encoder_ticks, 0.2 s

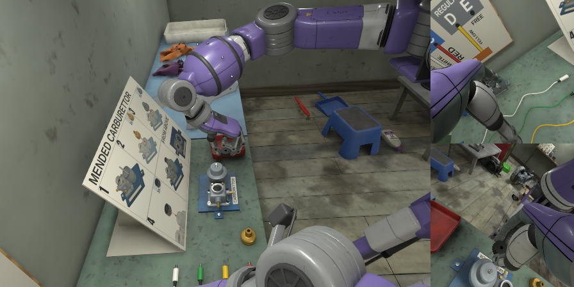R joints 112 29 -104 66 112 -107 -148, 487 -197 128, 0 0 -100, -100 -10 0, 20, tips 14 28 124, 24 62 126, 6 64 125, -10 43 56. L joints 108 63 -86 114 55 -67 58, 538 238 200, 0 0 -100, -100 0 0, 96, tips 15 12 123, 21 -106 124, 4 -106 125, -13 -107 122. Torso joints 438. Camera 500 348 623, 2 -76 -65, -100 2 -6
3319,2373,869,2798,3327,836,363,20,14,28,124,24,62,126,6,64,125,-10,43,56,3271,2765,1072,3346,2677,1287,2703,96,15,12,123,21,-106,124,4,-106,125,-13,-107,122,438

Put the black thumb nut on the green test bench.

3293,2479,861,2919,3352,921,471,6,16,43,120,23,54,123,6,58,123,-10,43,56,3272,2765,1073,3345,2678,1287,2702,96,15,12,123,21,-106,124,4,-106,125,-13,-107,122,438
